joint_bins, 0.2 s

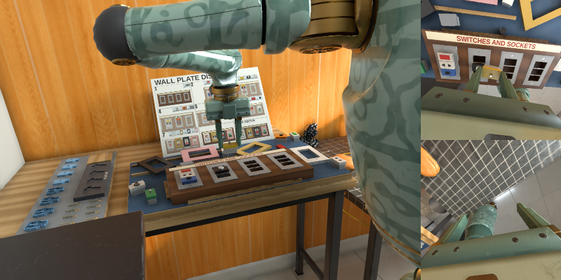R joints 74 47 -81 100 109 -105 85, 465 -242 113, 0 0 -100, 0 -100 0, 110. L joints 82 93 -96 129 105 -89 76, 297 408 127, 0 -1 -100, 22 -97 1, 38. Torso joints 400. Base. Camera -437 348 408, 93 14 -34, 12 -99 -8

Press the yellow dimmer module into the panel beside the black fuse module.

128 128 128 128 128 128 128 255 121 133 123 115 120 143 124 62 128 128 128 128
